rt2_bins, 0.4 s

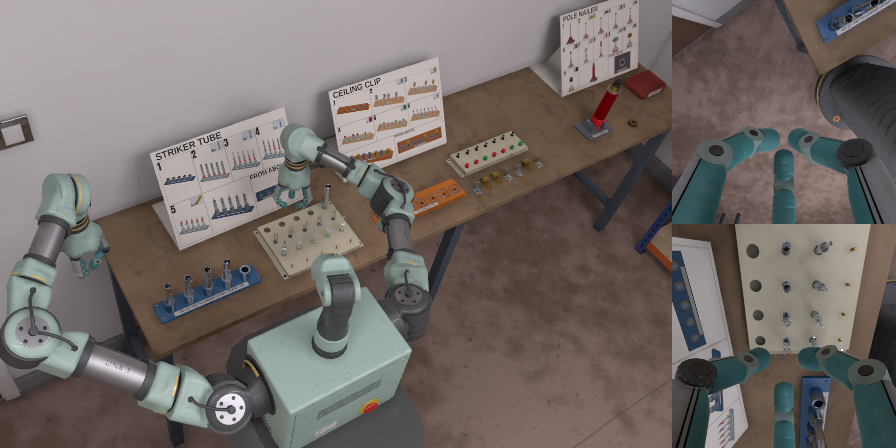R 589 -255 176, 0 1 -100, -86 51 1, 28, tips 0 -22 147, 19 11 146, -19 11 147. L 471 332 388, 0 0 -100, 0 -100 0, 9, tips 0 13 147, 11 -6 146, -11 -6 147. Base. Camera -476 455 1687, 48 -40 -78, -52 -85 11

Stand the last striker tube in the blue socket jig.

0 150 53 126 127 129 130 205 128 128 128 128 128 128 128 128 128 128 128 128 128 128 128 237 128 128 128 128 128 128 128 128 128 128 128 128
